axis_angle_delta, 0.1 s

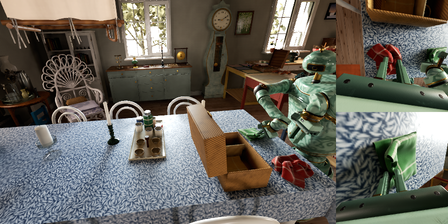R 401 66 33, 22 -53 -82, 32 -76 57, 16. L 386 366 219, 16 -12 -98, 12 -98 14, 22. Base. Camera 857 1073 683, 16 -88 -44, -99 -17 -3

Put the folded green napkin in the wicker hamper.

right position: -1.2 0.8 0.0; rotation: 0.96 0.27 0.00 3.5; gripper: 1.6
left position: 0.0 0.0 0.0
